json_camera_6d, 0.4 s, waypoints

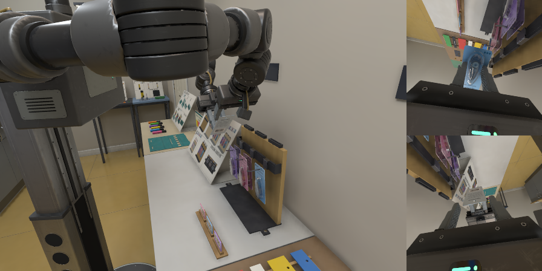R 77 -65 664, -16 45 88, -96 14 -25, 67. L 58 -36 754, 24 89 -39, 96 -15 25, 32. Base. Camera 543, -5 -94 -34
{"right": {"position": [0.077, -0.065, 0.664], "rotation": [0.238, 0.881, -0.409, -0.957, 0.142, -0.252], "gripper": 0.067}, "left": {"position": [0.058, -0.036, 0.754], "rotation": [-0.167, 0.435, 0.885, 0.956, -0.149, 0.253], "gripper": 0.032}, "base": [0.000, 0.000, 0.000]}

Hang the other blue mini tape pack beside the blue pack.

{"right": {"position": [0.075, -0.056, 0.682], "rotation": [0.239, 0.880, -0.411, -0.957, 0.142, -0.252], "gripper": 0.059}, "left": {"position": [0.058, -0.036, 0.754], "rotation": [-0.167, 0.435, 0.885, 0.956, -0.149, 0.253], "gripper": 0.027}, "base": [0.000, 0.000, 0.000]}
